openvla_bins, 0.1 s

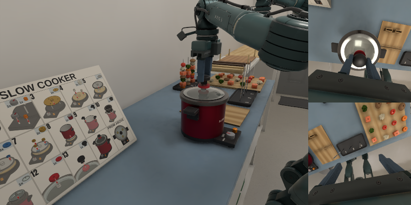R 507 -300 954, 4 92 38, 70 -30 65, 110. L 170 -89 662, 4 92 39, 65 -32 69, 38. Base. Camera 399, -4 -92 -38

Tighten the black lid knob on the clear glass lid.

128 128 128 128 128 128 255 128 128 128 129 168 144 64 128 128 128
